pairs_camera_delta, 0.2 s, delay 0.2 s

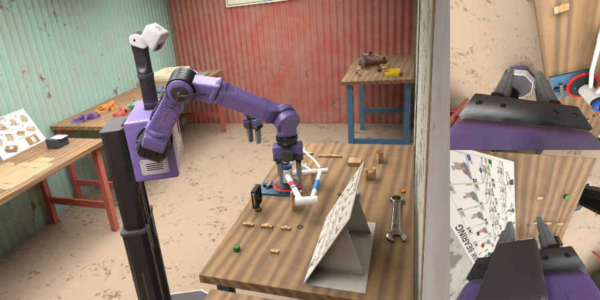R 217 94 1413, 13 93 35, -98 7 19, 48. L 155 -50 2217, 13 93 36, 67 18 -72, 44. Base. Camera 933, -13 -93 -35

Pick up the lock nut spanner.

R: position x=+4 y=+0 z=+1 rotation rx=-0.1 ry=-0.1 rz=+0.2 | L: position x=+3 y=+1 z=+1 rotation rx=+0.0 ry=-0.1 rz=+0.2 | base forward=+103 left=-1 turn_left=-1.8
